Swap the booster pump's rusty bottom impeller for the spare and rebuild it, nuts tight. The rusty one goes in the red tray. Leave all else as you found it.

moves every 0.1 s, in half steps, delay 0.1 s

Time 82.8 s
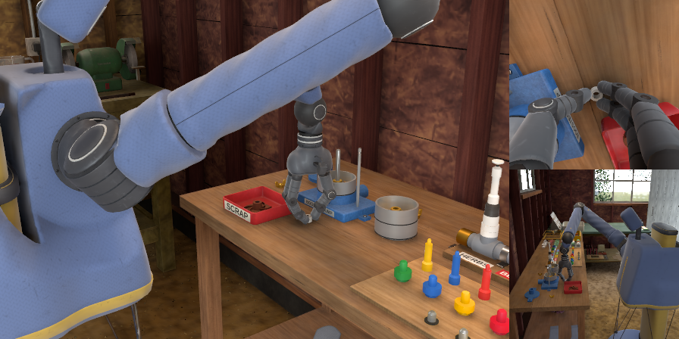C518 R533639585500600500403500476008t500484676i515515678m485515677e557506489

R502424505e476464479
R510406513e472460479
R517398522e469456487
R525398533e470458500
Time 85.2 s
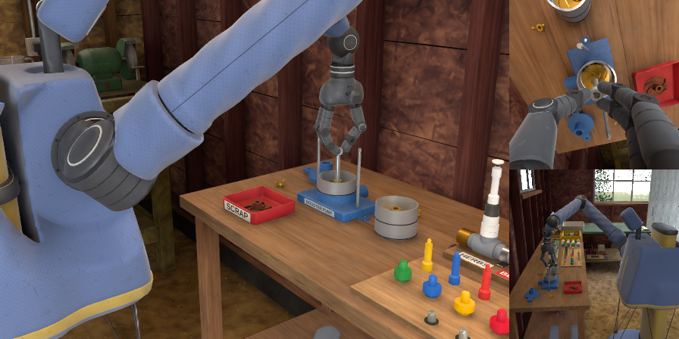C518 R554604608500600500403500476008t500484676i515515678m485515677e545489501

R497556501e520528509
R497558501e519528511
R497554503
R497540501
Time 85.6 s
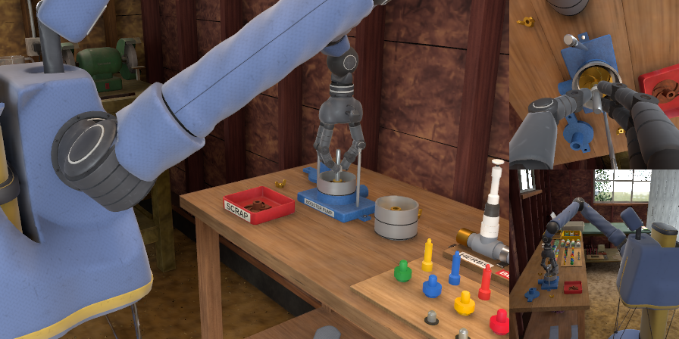C518 R554617608500600500403500476008t500484676i515515678m485515677e549495504

R497526501
hold
R497500501
hold
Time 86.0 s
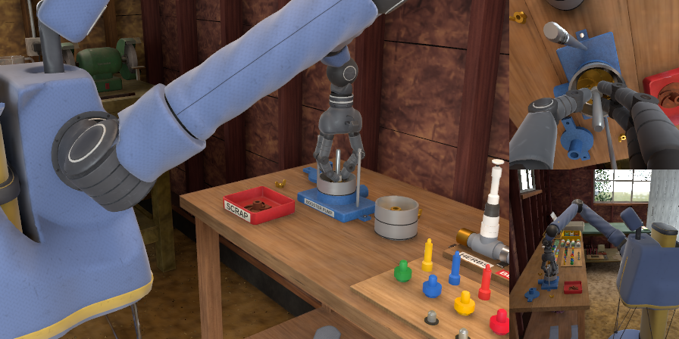C518 R554622608500600500403500476007t500484676i515514678m485514677e552498505

hold
R497498501t500507498i500494498m500495499
R497496501t500502499i500498499m500498499
Rt500499500i500501500m500501500
R497496501t500498500i500502500m500502500
R497494501t500497500i500503500m500503500
R497490501t500496500i500504500m500504500
R497474501t500488500i500513500m500513500
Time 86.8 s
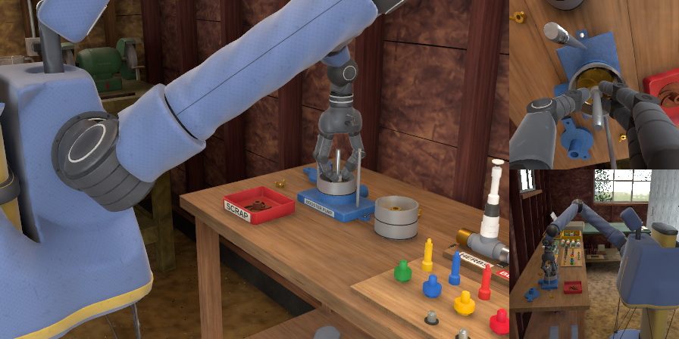C518 R554621608500600500403500476013t500481677i515517678m485517677e551498504

R497452501t500481500i500521500m500520501
R498428499t500475500i500526500m500526501e476466490
R498412499t500473500i500527500m500528500e470458489
R496410500t500472500i500527500m500529500e472462490
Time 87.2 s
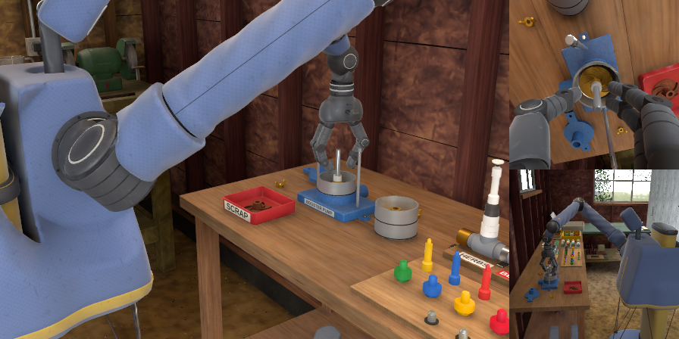C518 R554610608500600500403500476057t500460677i515540678m485539679e546491502

R498424499t500476500i500524500m500525500e475470492
R507446490t500484499
R516464474m500507499
R529484452
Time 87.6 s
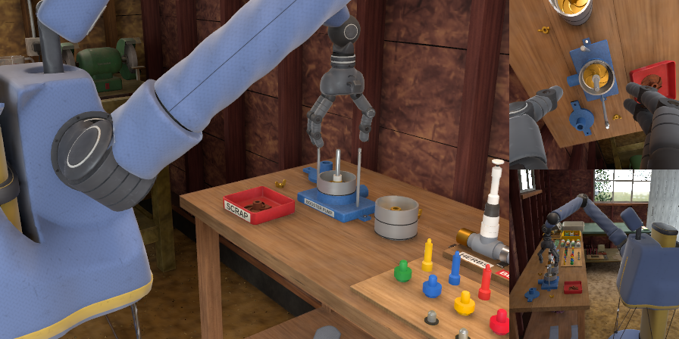C518 R555596607500600500403500476109t500434677i515565679m485566679e543486499

R541498435t500499500
R547512427e509514439
R547520422e507516438
R546524424e511522439
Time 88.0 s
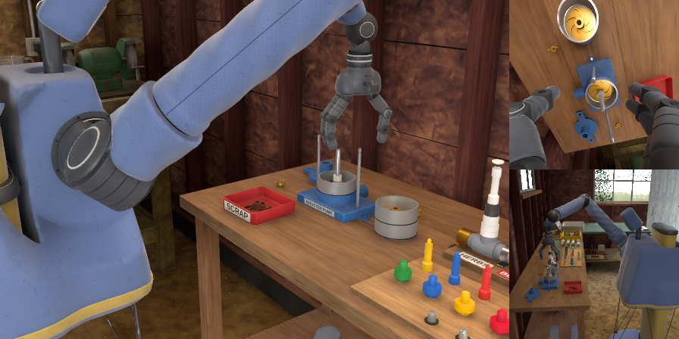C518 R565596592500600500403500476114t500431677i515567678m485567678e544488483

R547530427e515528441
R545538430e515532445
R542544433e515536450
R538550438e515538454
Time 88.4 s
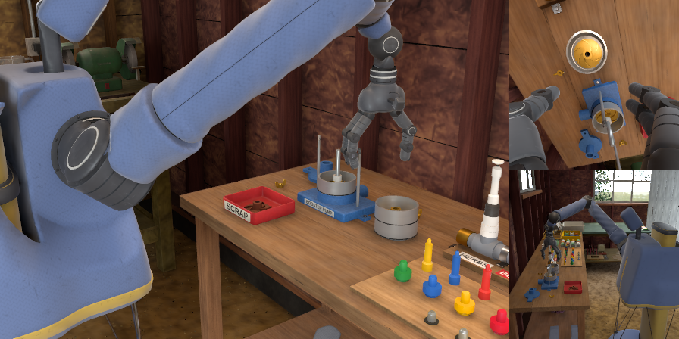C518 R575604576499600500403500476114t500431677i515567678m485567678e546495471

R531552448e517536461
R519548467
R507538483
R501520494
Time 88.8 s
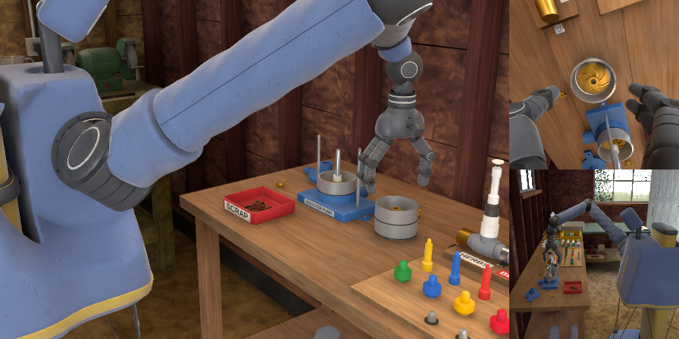C518 R581614566499600500403499476114t500431677i515567678m485567678e549500465

hold
hold
hold
hold
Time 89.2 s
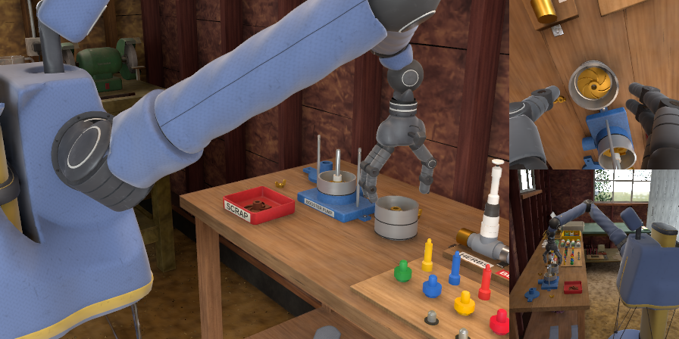C518 R582617565500600500403500476114t500431677i515567678m485567678e550502465

R499514502
R499532502
R499548502e529548497
R497558501e535560495
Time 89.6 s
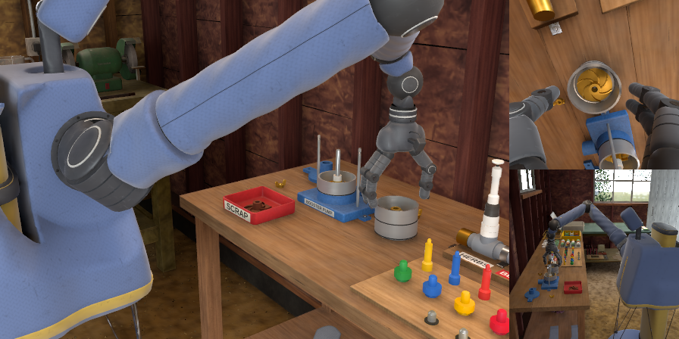C518 R582624566500600500403500476114t500431677i515567678m485567678e553506465

R498560499
R497552501
R495534502
R496520500
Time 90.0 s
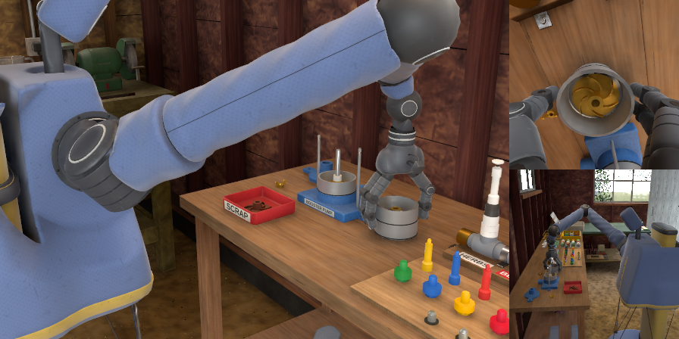C518 R582635566500600500403500476114t500431677i515567678m485567678e557513465

R498506499
hold
R497498501
hold
Rt500505500i500497500m500495500
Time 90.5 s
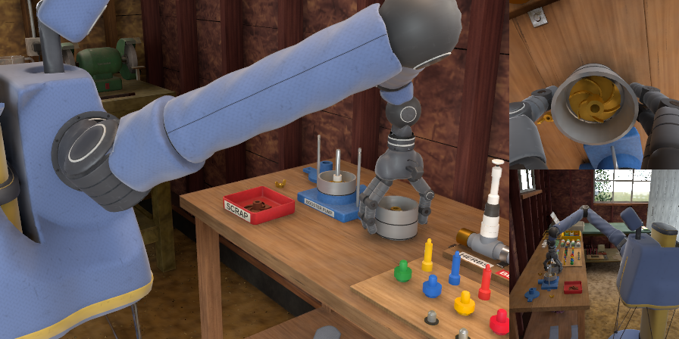C518 R582637566500600500403500476114t500431677i515567678m485567678e558515466

Rt500513500i500489500m500487500
Ri500489500
Ri500489500m500487500
Rt500493500i500496500m500495500
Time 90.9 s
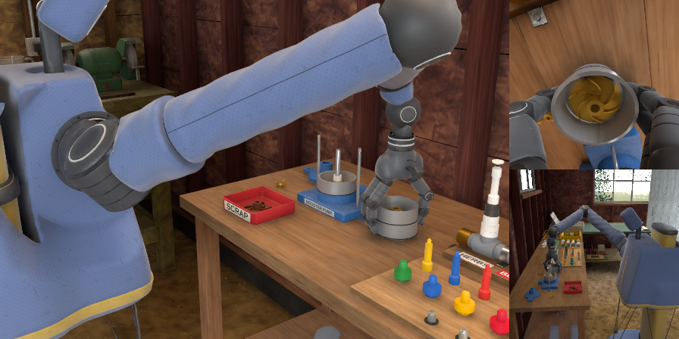C518 R582637566500600500403500476093t500441677i515557678m485556678e558515466

Rt500494500i500500499m500499500
Rt500508501i500492500m500491500
Rt500525499i500482499m500481499
Rt500534496i500474497m500473497
hold
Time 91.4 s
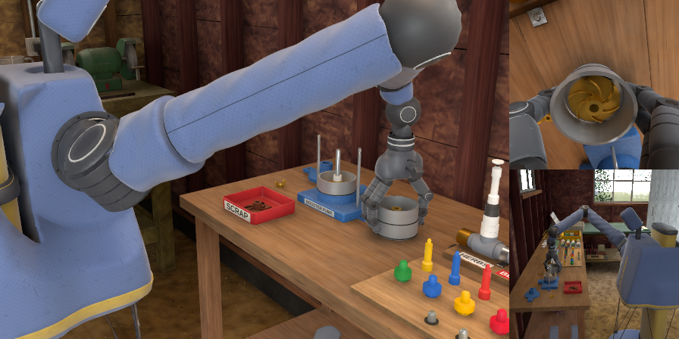C518 R582637566500600500403500476089t500441677i515553678m485552678e558515466

Rt500535494i500471496m500470495
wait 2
R497486501
R497472501
R497444501e485476494
R495416502e479464493
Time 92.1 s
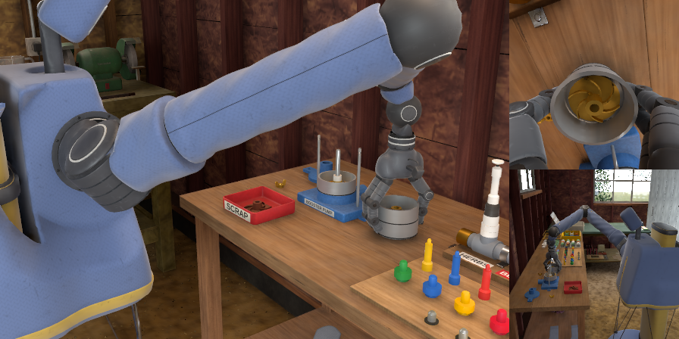C518 R582636566499600500403499476089t500441677i515553678m485552678e557514465

R491386507e476458496
R488380512e472452503
R485384520e473450512
R483388525e474452519
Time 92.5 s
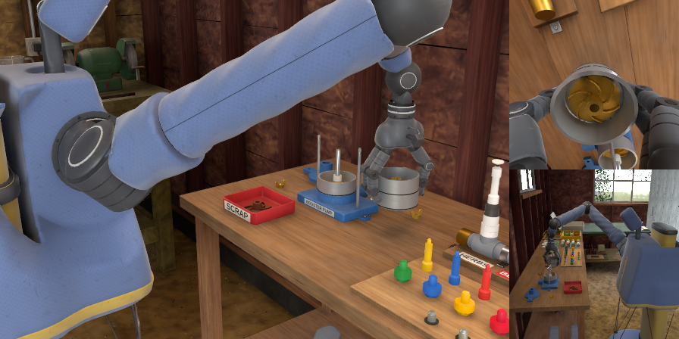C518 R581613567500600500403500476089t500441677i515553678m485552678e550502465

R477394534e473450528
R470398544e471446538
R462406553e456430551
R453418563e458432558
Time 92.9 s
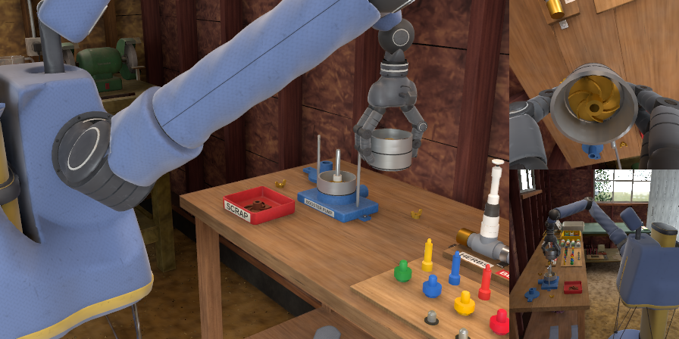C518 R577594574500600500403500476089t500441677i515553678m485552678e545493469

R447434573e471452562
R444454580e485472565
R443480582e496486570
R442500584e504496571
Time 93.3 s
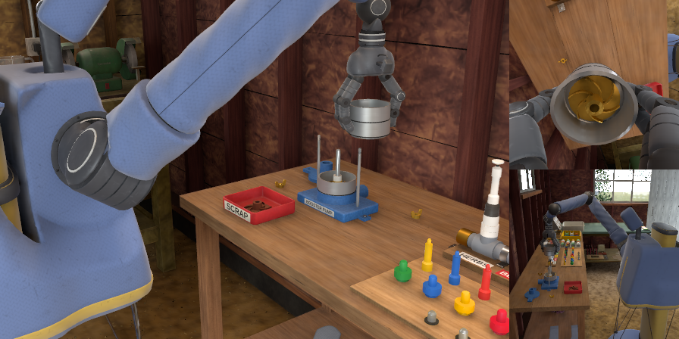C518 R566582589500600500403500476089t500441677i515553678m485552678e538482483

R446526575e514510565
R453548563e522522555
R470550539e524526536
R486540518e521526518
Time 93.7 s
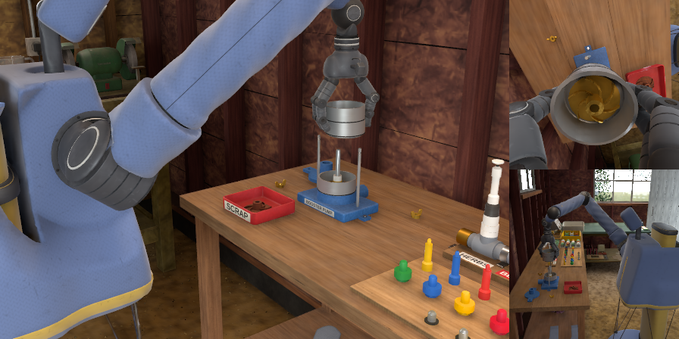C518 R554590607500600499403500476089t500441677i515553678m485552678e541484500

R494520504e514518504
Re507508499
hold
hold
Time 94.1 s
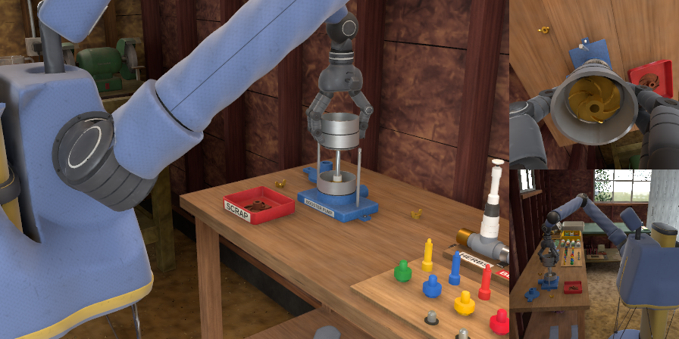C518 R553595608500600500403500476089t500441677i515553678m485552678e542486500

R498498499
R499504497
R499510497
R496512498
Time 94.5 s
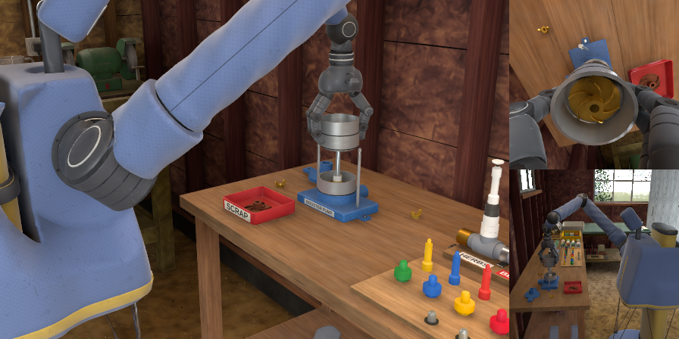C518 R553596608500600500403500476089t500441677i515553678m485552678e543486500

R496514500
R496514500e509510504
R498518499e509512504
R498522499e511516505
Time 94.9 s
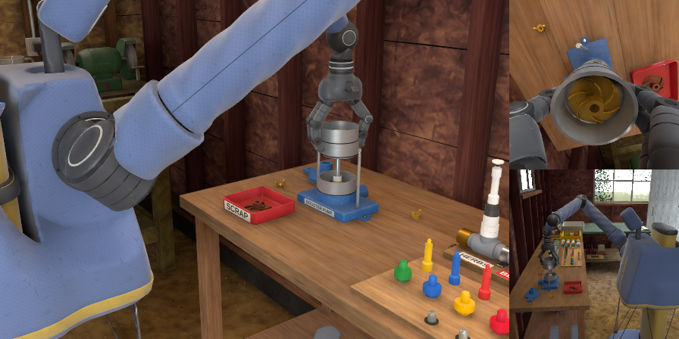C518 R553601608500600500403500476089t500441677i515553678m485552678e545489501

R497522501e513518506
R497522501e513516506
R497522501e513516506
R496522498e513518506
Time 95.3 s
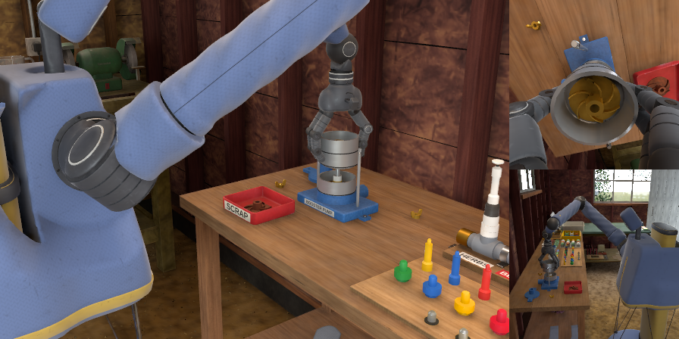C518 R554608608500600500403500476089t500441677i515553678m485552678e547492502

R496522500e513518506
R496522500e511518505
R497516501e509514504
R497510501e507512503
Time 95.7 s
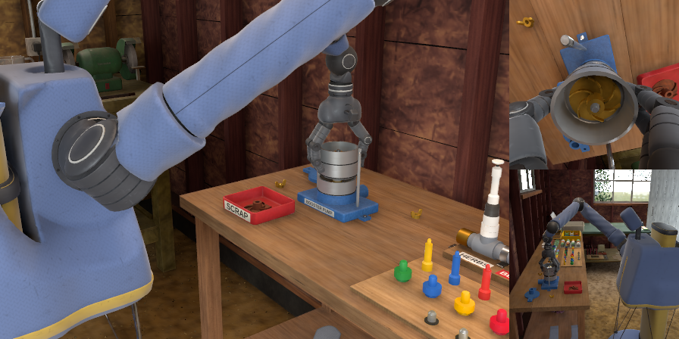C518 R553615608500600500403500476089t500441677i515553678m485552678e550495503

R498506499e507510503
Re506510502
R498504499
Rt500533496i500472496m500471496
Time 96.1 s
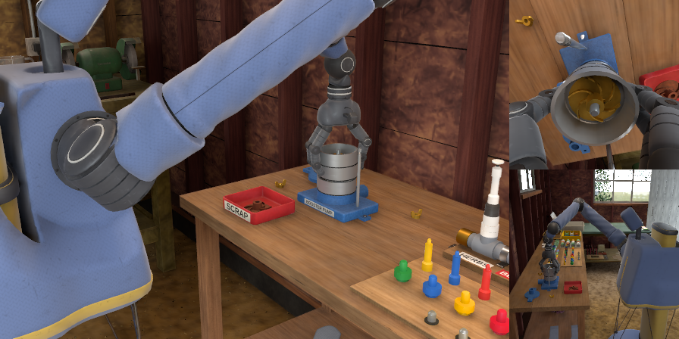C518 R553616608501600500403501476089t500442676i515553678m485552678e550496503

hold
hold
hold
hold
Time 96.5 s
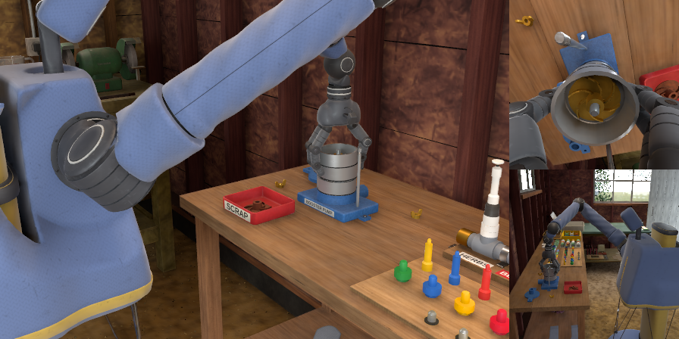C518 R553616608502600501403502476089t500441676i515553678m485552678e550496503

hold
hold
hold
Rt500527498i500477497m500476497
R498508499t500512500i500490500m500490500
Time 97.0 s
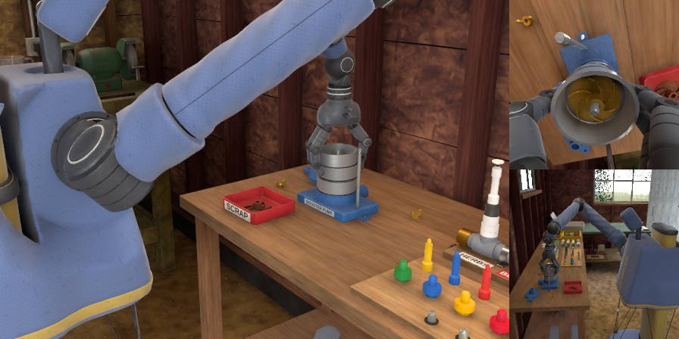C518 R553616608502600501403502476089t500441676i515553678m485552678e550496503

Rt500499500i500501500m500501500
R498504499t500498500i500502500m500502500
R498500499t500497500i500502500m500502500
R498494499t500496500i500503500m500503500
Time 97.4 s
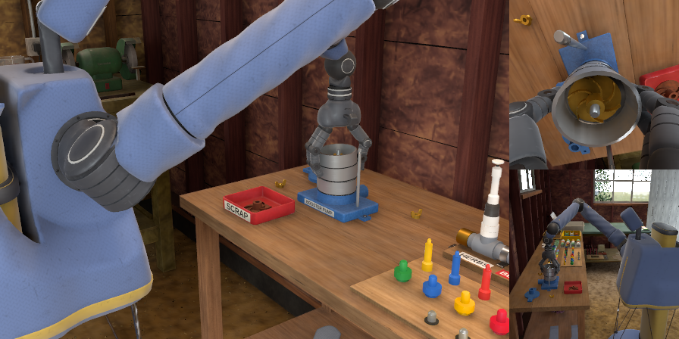C518 R553617608500600500403500476094t500439676i515556678m485555678e550496503

R498474499t500490500i500511500m500512500
R496452498t500492501i500512500m500515500e485478494
R496432500i500509500m500511500e478468491
R496420500t500499500i500503500m500503500e475466492
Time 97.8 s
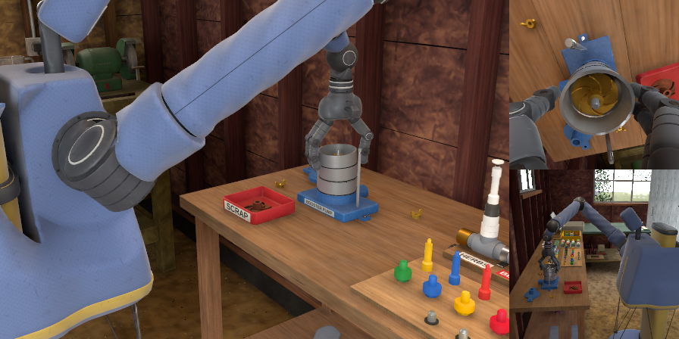C518 R553608608500600500403500476115t500430677i515567678m485569678e547492501

R497430501e479472493
R497448501e484480497
R497472501
hold
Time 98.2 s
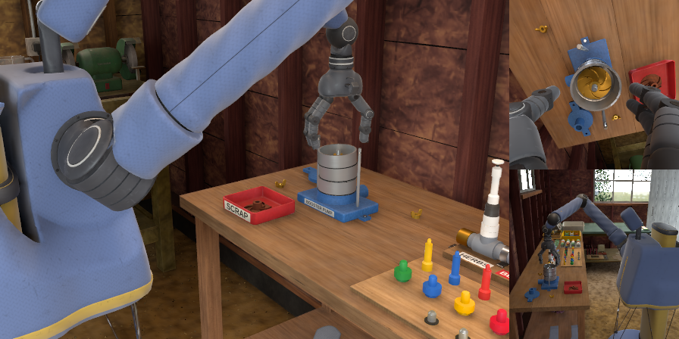C518 R553597608500600500403500476114t500431676i515568678m485568678e543486500

R498498499
hold
R497494501t500506500i500497500m500497500
R497476507t500514500i500489500m500489500
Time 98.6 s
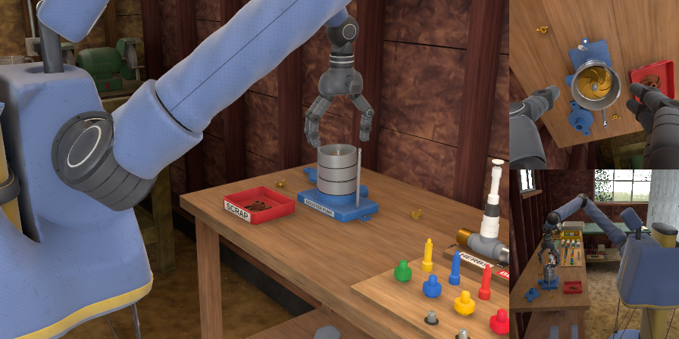C518 R554597608500600500403500476113t500432676i515567678m485568678e543486500

R497458518t500513500i500489500m500489500
R496452544t500508500i500489500m500489500
R493458571t500503500i500489500m500489500
R495478592t500502500i500488500m500488500e482492588
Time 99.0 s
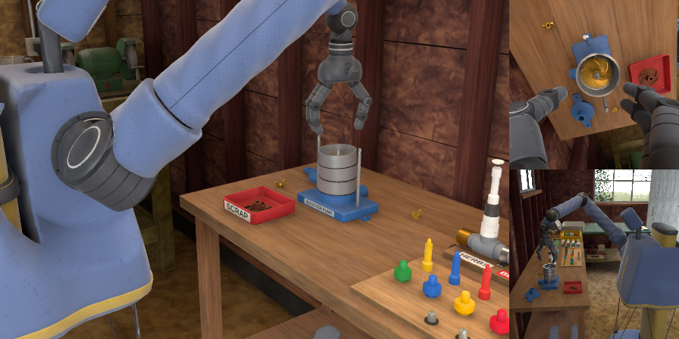C518 R553589615500600500403500476089t500444677i515556678m485556678e540484504

R495500598t500504500i500488500m500488500e486502598
R495518598t500507500i500488500m500488500e493516597
R496530596t500511500i500489500m500488500
R496544590t500512500i500495500m500495500
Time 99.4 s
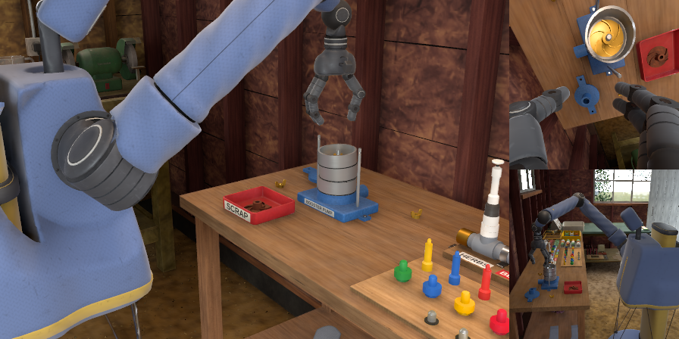C518 R553590636500600499403499476070t500449677i515542678m485542678e537483525

R494554585t500512500i500495500m500495500
R494568574t500503499i500495499m500496499
R497576564t500511498i500488498m500488498
R497584549t500503500i500498500m500498500e516554553
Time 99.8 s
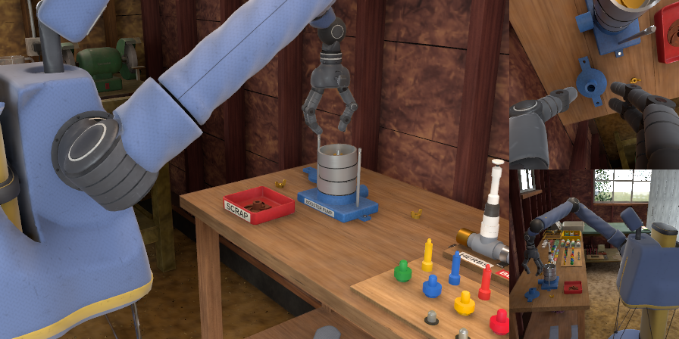C518 R553606655500600499403499476050t500461676i515533678m485534678e538495547

R498586534t500511499i500494499m500493499e518550540
R497572518t500498501i500505501m500505501
R498552506
R497524501
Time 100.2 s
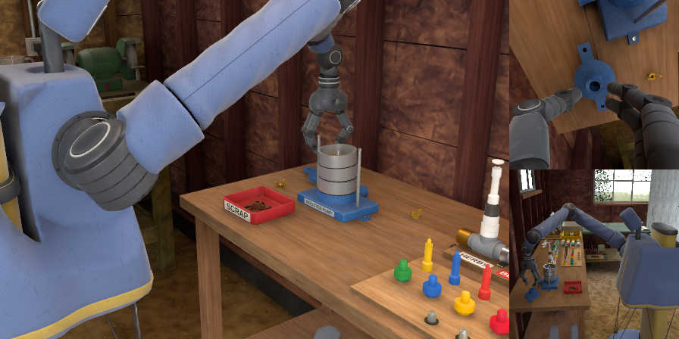C518 R552622660500600499403500476045t500465676i515533678m485533678e541503554

hold
hold
Ri500501500
R498502499
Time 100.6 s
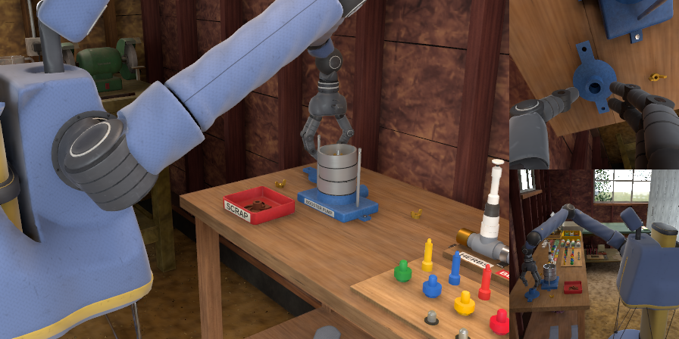C518 R552623660500600500403500476049t500463676i515535678m485535678e541504554

R498514499
R498528499
R497540501
R497542501
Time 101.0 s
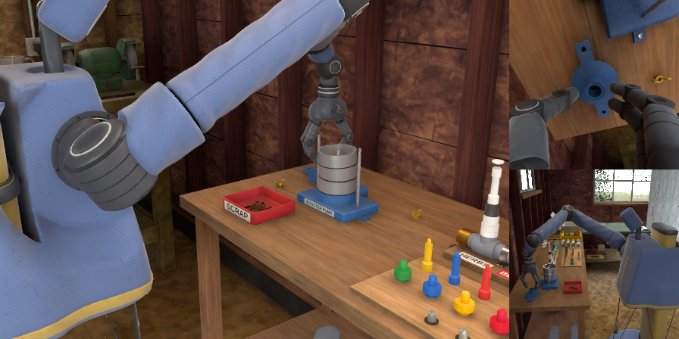C518 R552627660500600500403500476049t500463676i515535678m485535678e542506554

R497532501
R498518499
R496506498
R496500500
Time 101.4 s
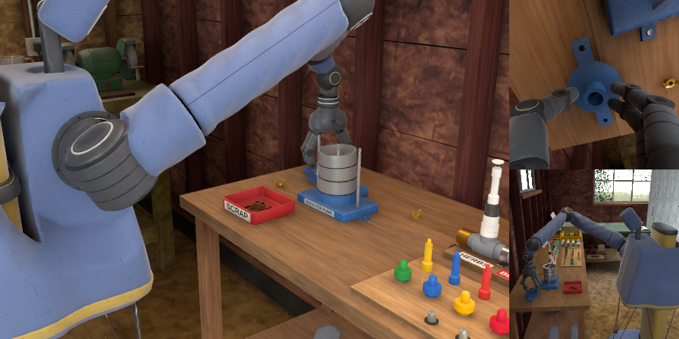C518 R553634660500600500403500476049t500463676i515535678m485535678e544510555

hold
R497498501
Rt500504500i500496500m500496500
Rt500512500i500488500m500488500
Ri500488500m500488500
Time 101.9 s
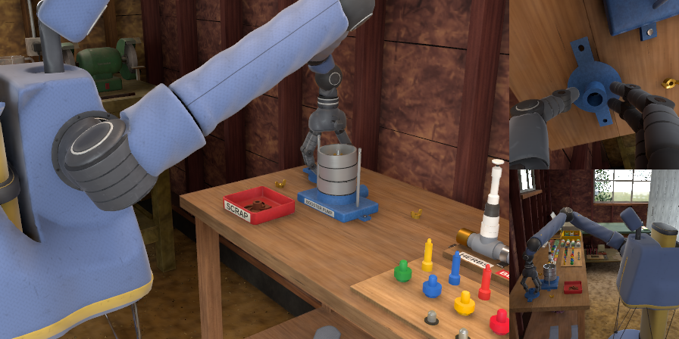C518 R552634660500600500403500476042t500467676i515532678m485531678e545510555

Rt500511500i500488500m500489500
Rt500507498i500494498m500494498
Rt500516494i500489496m500488496
Rt500526488i500481492m500481492
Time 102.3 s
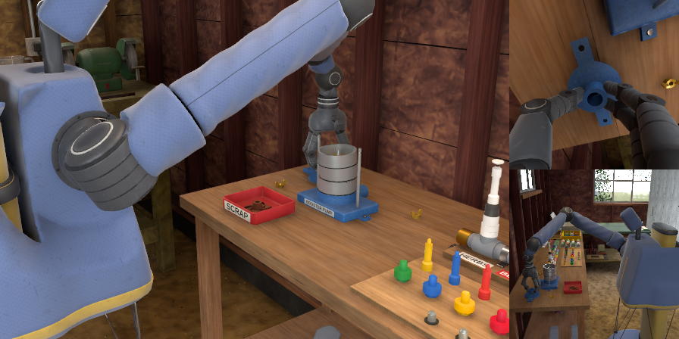C518 R552634660500600500403500476026t500474677i515523678m485523678e545510555

Rt500525489i500482493
Rt500526489i500481493m500480493
Rt500526489i500480493m500480493
hold
R497494501
R497486501
R498472499
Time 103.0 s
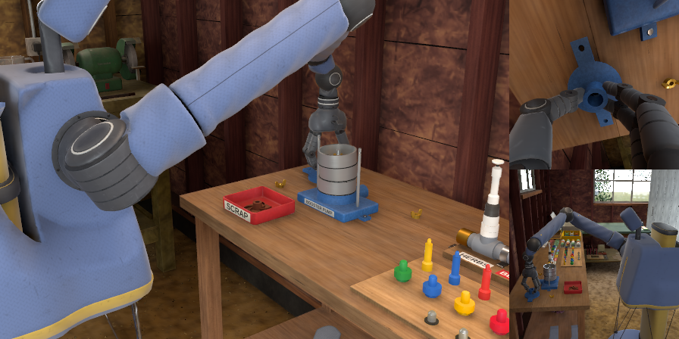C518 R552634660500600500403500476023t500476676i515522677m485522677e545510555

R496444498
R498416495t500524490i500480493e479458489
R498392488e472446484
R499384482t500523490i500481493m500481493e473446477
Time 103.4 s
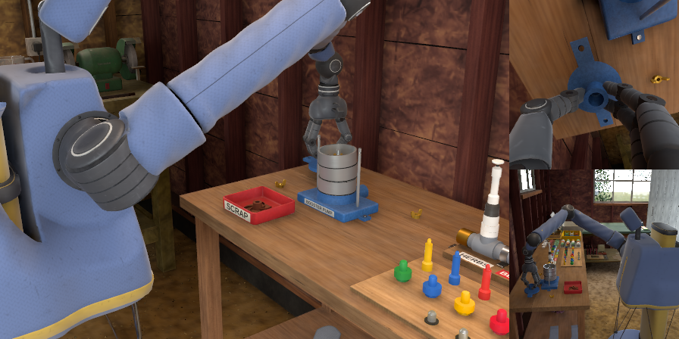C518 R553619658500600500403500476023t500476676i515523678m485522678e541502551

R500386474m500482493e476446470
R503392462t500522491i500482493e477448462
R504400450e481450453
R505406439e485454444
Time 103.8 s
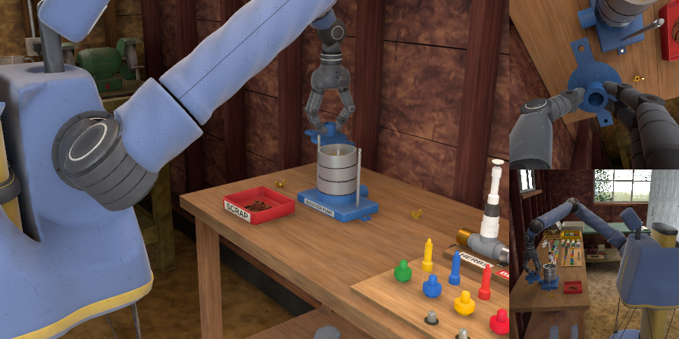C518 R554597650500600500403500476024t500476676i515523678m485522678e536489541

R505416428e488458436
R509428419e491464429
R508442410e497472420
R509454404i500483494m500483494e502478414
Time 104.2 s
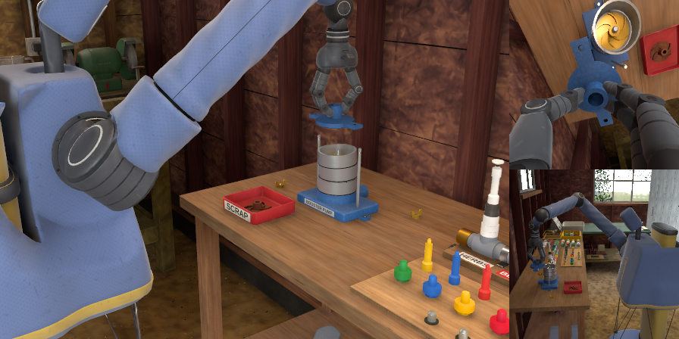C518 R555584635500600501403500476024t500476676i515523678m485522678e535483528

R510474402e507488412
R508492405e512498416
R506512431e515510441
R503520458e516514468
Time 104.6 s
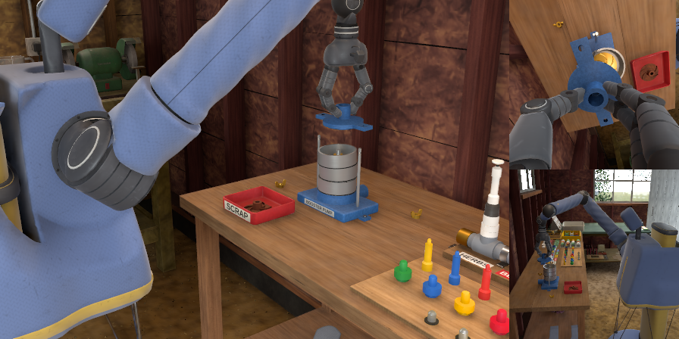C518 R558581615500600501403500476024t500476676i515523678m485522678e536479507

R498512484t500521492e510510491
Re504502502
hold
Rt500520492m500484494
